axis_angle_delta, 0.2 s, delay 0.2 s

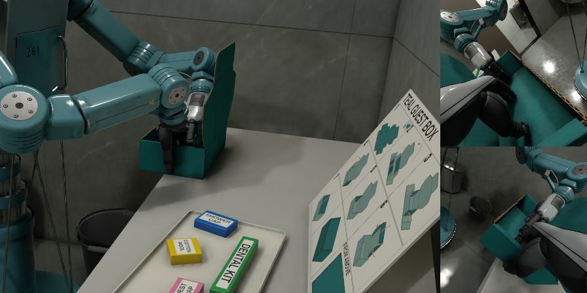R 484 -71 24, 0 -7 -100, 5 100 -6, 24, tips 15 30 123, 21 69 125, 4 69 125. L 496 68 17, 1 0 -100, 0 100 0, 56, tips 16 -13 124, 21 -84 125, 4 -82 125. Camera 746 -1102 456, -14 93 -34, 98 17 7

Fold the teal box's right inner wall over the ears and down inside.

right position: 0.1 -0.5 -0.4; rotation: 1.00 0.02 0.02 4.5; gripper: 0.8; thumb: 0.1 1.2 -0.3; index: 0.0 -1.2 -0.3; middle: 0.0 -0.7 -0.2
left position: -0.1 0.4 -1.9; rotation: 0.84 0.55 -0.03 1.0; gripper: 5.5; thumb: 0.0 0.0 0.1; index: 0.0 0.2 0.1; middle: 0.0 0.0 0.1
